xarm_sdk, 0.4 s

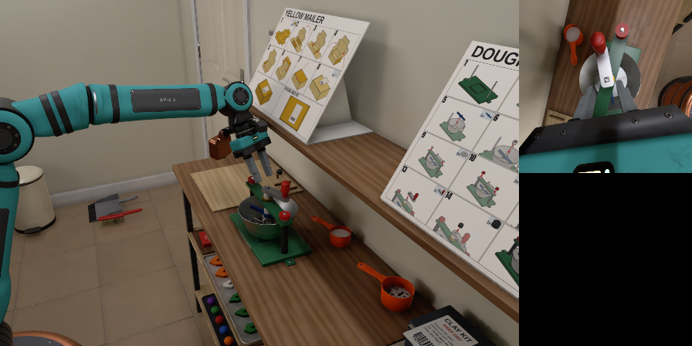R 839 100 192, 25 -35 -90, -82 -57 -1, 38. Base. Camera 557 -900 722, 23 86 -45, 96 -27 -2
arm.set_servo_cartesian([839.1, 100.2, 191.7, -179.6, -25.4, -55.7])
arm.set_gripper_position(291)
base.move(0.0, 0.0, 0.0)

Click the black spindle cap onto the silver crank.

arm.set_servo_cartesian([832.8, 194.3, 173.1, -182.0, -30.6, -53.6])
